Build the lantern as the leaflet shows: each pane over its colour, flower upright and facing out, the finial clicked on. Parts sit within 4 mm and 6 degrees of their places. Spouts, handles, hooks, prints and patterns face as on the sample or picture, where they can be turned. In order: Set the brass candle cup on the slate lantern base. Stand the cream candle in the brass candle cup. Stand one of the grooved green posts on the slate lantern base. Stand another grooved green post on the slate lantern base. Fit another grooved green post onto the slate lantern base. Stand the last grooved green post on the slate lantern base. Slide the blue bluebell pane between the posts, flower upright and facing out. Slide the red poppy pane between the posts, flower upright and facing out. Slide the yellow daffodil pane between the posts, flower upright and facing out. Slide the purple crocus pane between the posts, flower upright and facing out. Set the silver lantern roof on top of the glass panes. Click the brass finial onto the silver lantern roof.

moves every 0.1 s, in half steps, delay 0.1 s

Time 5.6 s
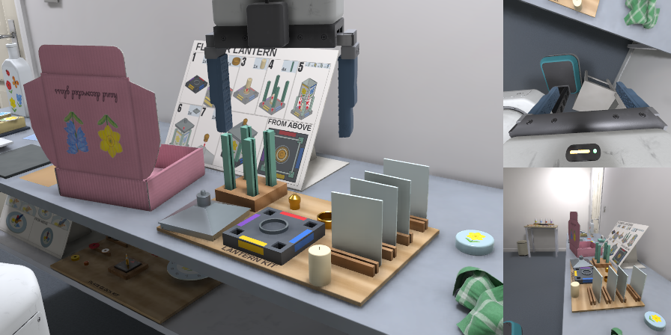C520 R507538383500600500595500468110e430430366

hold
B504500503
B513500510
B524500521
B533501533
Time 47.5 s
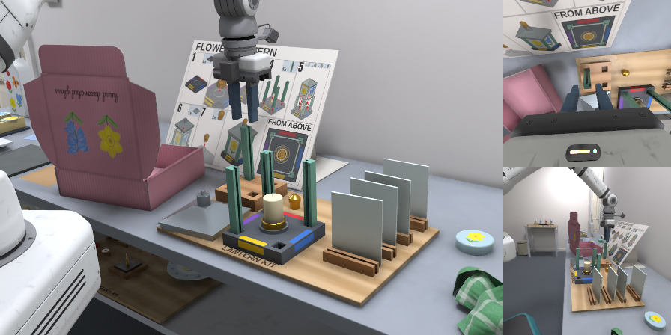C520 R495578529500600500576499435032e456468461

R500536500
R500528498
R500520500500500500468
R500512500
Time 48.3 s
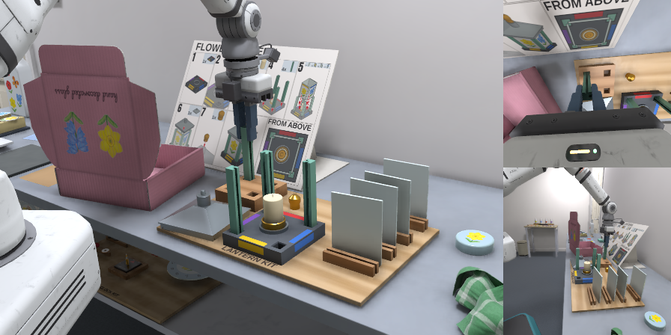C520 R495587529500600499576499435016e458473464

hold
R500484500
R500464498
R498446496
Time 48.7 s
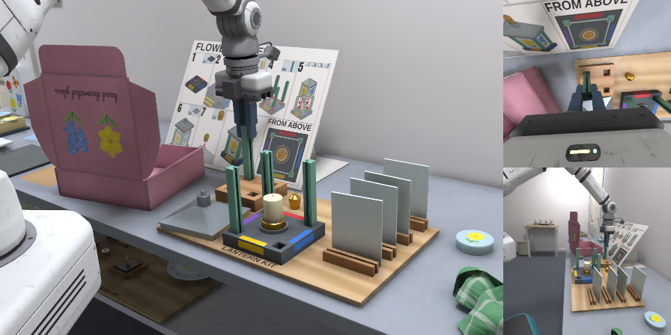C520 R495585529500600499576499435015e458472464

R498438488500494500500
R495438462500478500500
R492444430500460500500
R492454406500446502500
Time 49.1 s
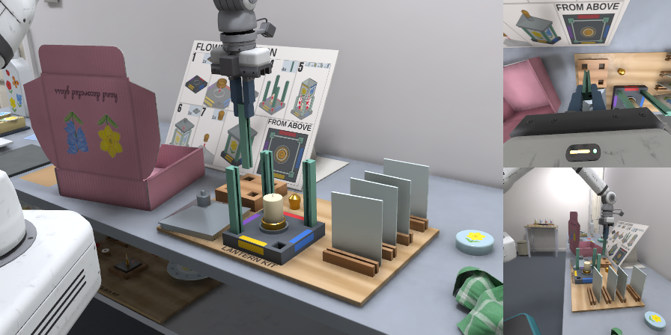C520 R494573524500600500583499444015e455464458

R494464394500438502500
R499474390500434500500
R505480388498432500500
R511484388498430500500
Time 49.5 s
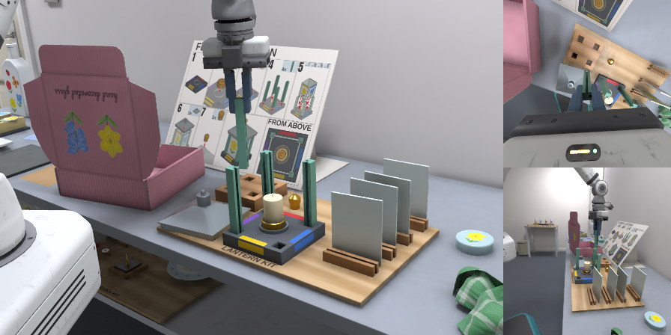C520 R493566501500600501599500487015e452450443

R519486388498430500500
R525486389498430500500
R532488391500430500500
R536502395500432500500
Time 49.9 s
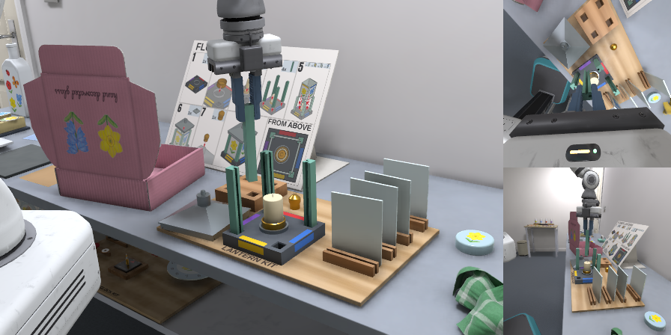C520 R498562477499600500593501537015e451441429

R538520401500436498500
R534548421498448498500
R527566445498464498500
R515566474498480500500
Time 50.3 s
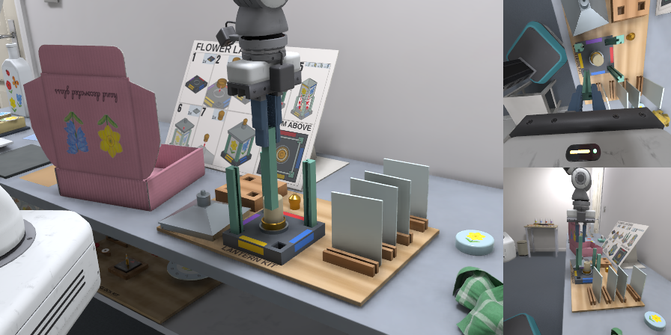C520 R504567460500600501572500570015e454440421

R506550490
R502534498
R500520500
R500512500
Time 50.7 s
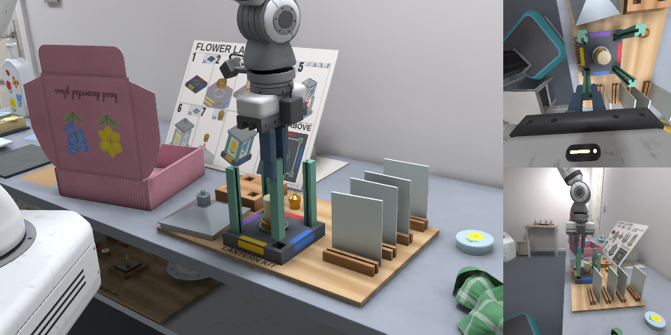C520 R506579456499600500565501576015e461444424

R500506500
R500504500
hold
hold
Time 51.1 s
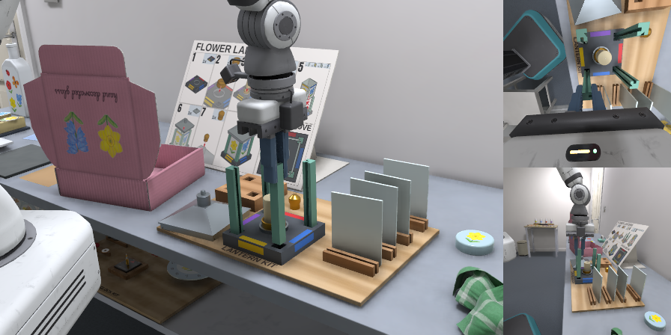C520 R506580456500600500565500576015e463445424

hold
R500506502500498500500
R500514502
R498522502
R498526500502500498500
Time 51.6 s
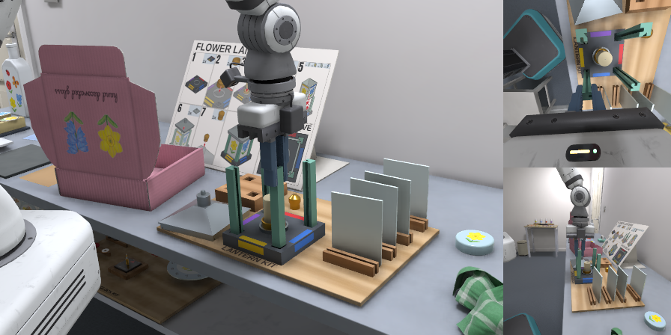C520 R506582456500600500565501576015e463446425

R500528500
R500532500
R500530502
R500526500
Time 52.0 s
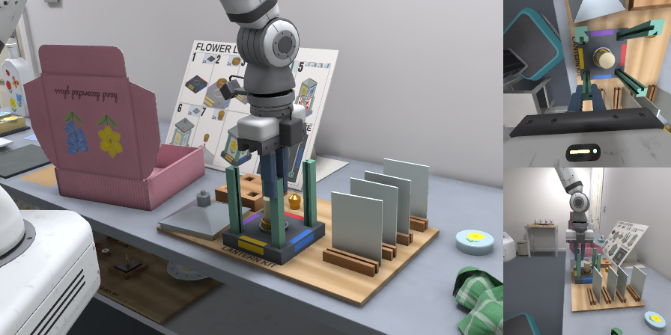C520 R506587456500600500565500576015e466449427

R500528500
hold
hold
R500516500
R500504500500500500512
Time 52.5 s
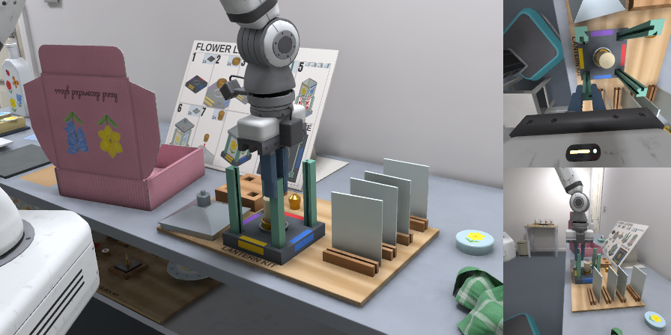C520 R506587456500600500565500576015e466449427

R500502500
hold
hold
hold
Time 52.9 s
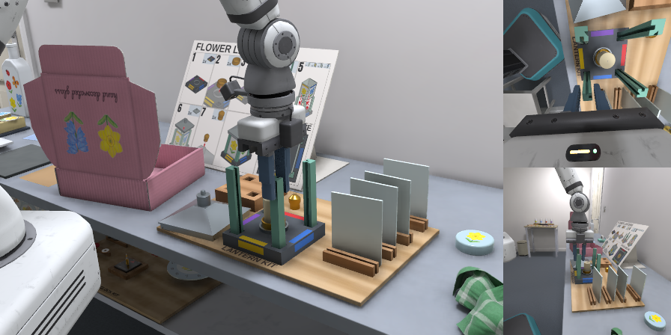C520 R506587456500600500564500576025e466449427

hold
R500496500
R500482500
R500464500
R502438498
